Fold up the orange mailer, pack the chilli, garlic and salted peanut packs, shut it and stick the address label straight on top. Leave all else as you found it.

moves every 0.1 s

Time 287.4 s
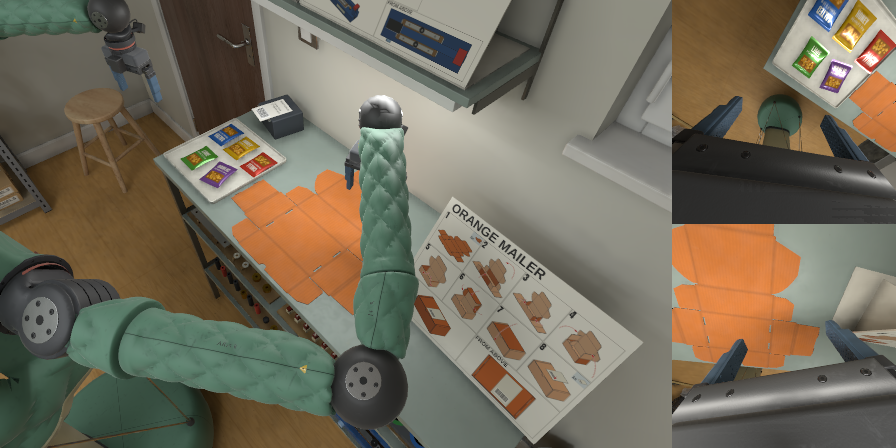C550 R520689430500600500589500454110e508663307 L367672508500600500589500454110e244638526

R498498499 L498499499
B498497497
R499498500 B493490489
L500498498 B487480478
B480470468
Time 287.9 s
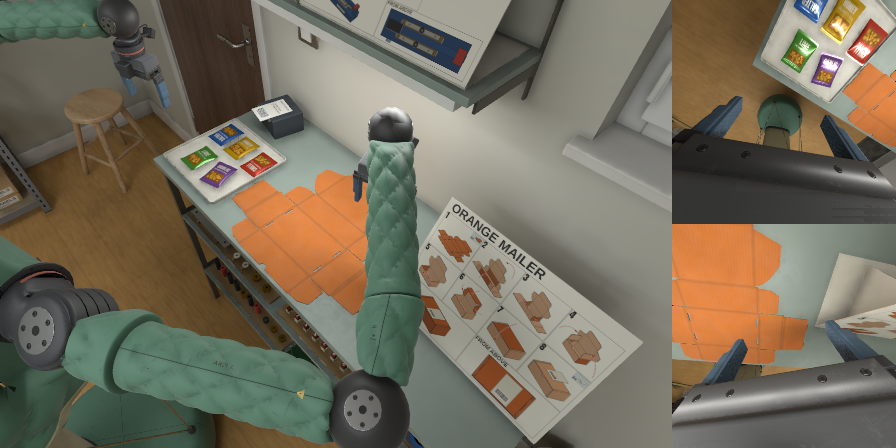C550 R526689414500600499587499450110e508663295 L377673500500600499587500450110e253638523

B474462460
B470457453
B468453448
B466451446
B467453448
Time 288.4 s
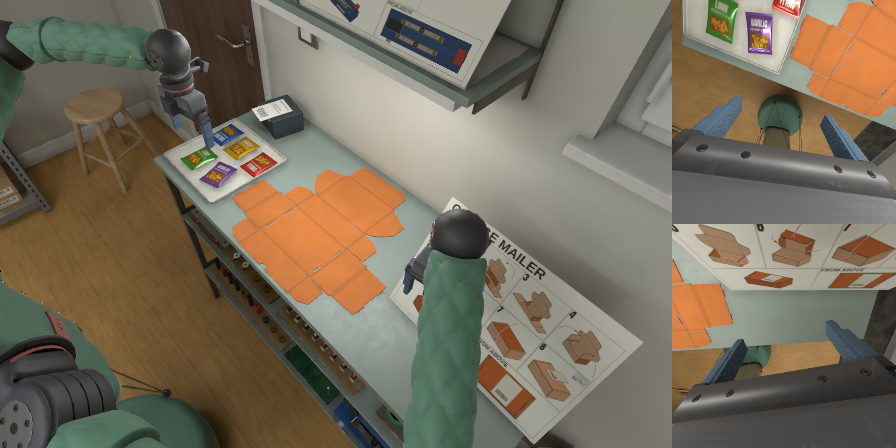C550 R547689348500600500576500435110e507663237 L415672459499600500576500435110e295638507

B470457452
B474462458
B479469466
B486479476
B493489487
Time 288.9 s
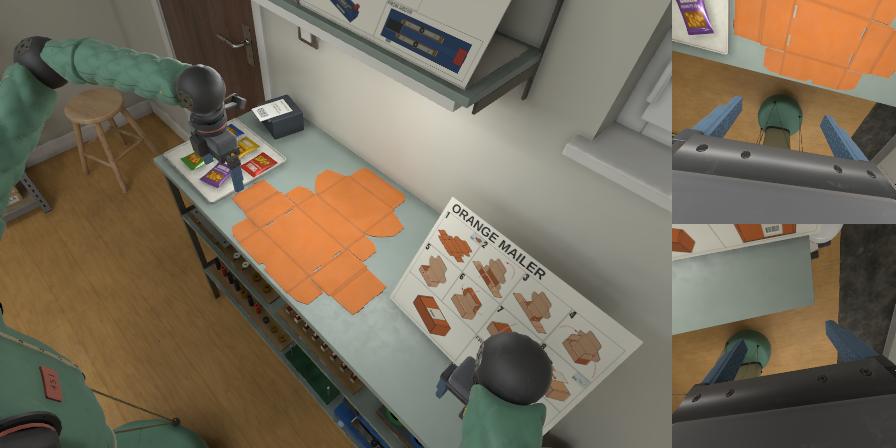C550 R552689302500600500568500426110e499662193 L436672428500600500568501426110e325638489

hold
hold
hold
hold
hold
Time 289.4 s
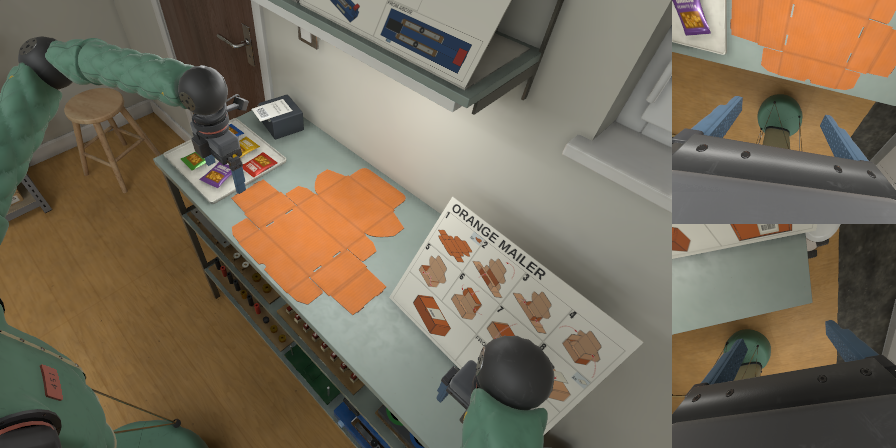C550 R552689301500600500567500426110e498663191 L437673428500600500567500426110e327638488

hold
hold
hold
L498499501
hold
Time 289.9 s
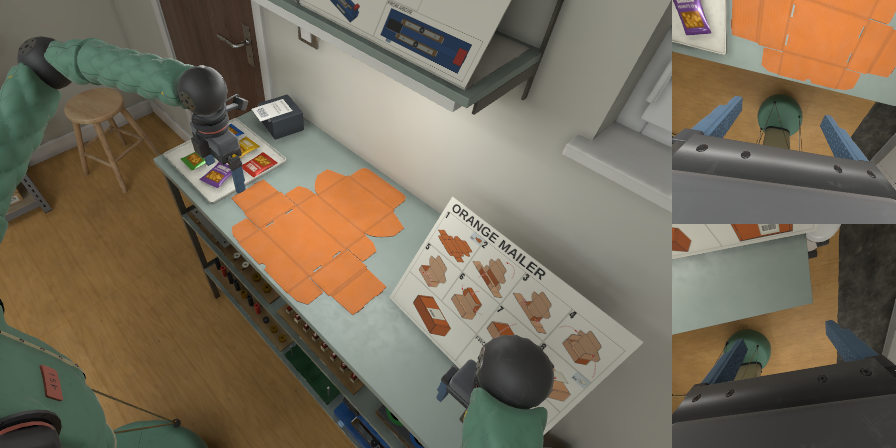C550 R552689302500600500567500426110e498663191 L436673428500600500568500426110e327638488

R499496499 L499496499
R499491499e503490505 L499491499e505495500
R498484500e503482505 L498485500e505487500
R498477501e503477505 L497478501e505482500
R498472500e504477506 L497474501e505481500
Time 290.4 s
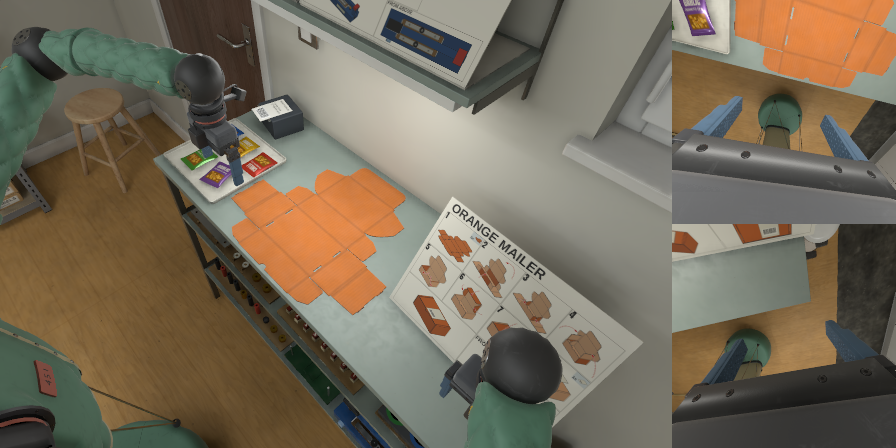C550 R552682302500600500567500426110e498657191 L436665428500600500568500426110e327632488

R498472500e503476505 L498474500e506480499
R498477500e503477505 L499477499e506481499
R499480500e503479505 L499480500e506483500
R499479500e503479505 L499480500e506483500
R498479500e503478505 L498480500e505483500
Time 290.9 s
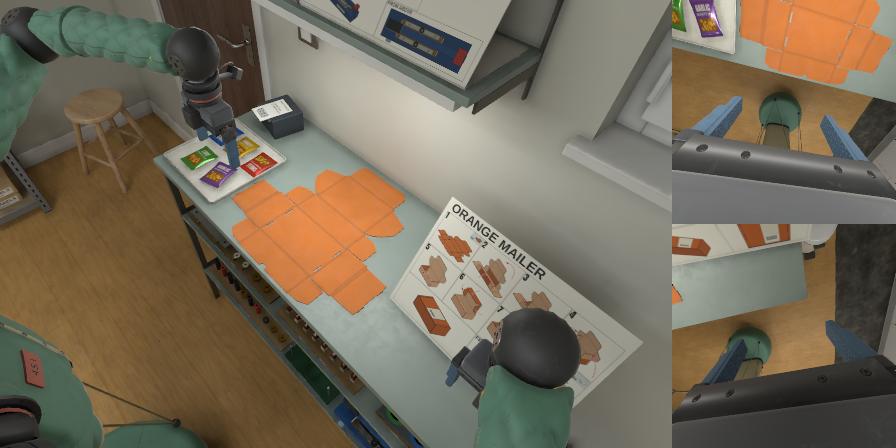C550 R553670302500600500567500426110e498646191 L437654428500600500568500426110e327621488

R497479500e503479505 L498480500e505484500
R498480500e503480505 L498480500e506484500
R498480500e503479505 L498481500e506483500
R499479500e503478505 L498480500e506483500
R499479500e503478505 L498480500e506483500
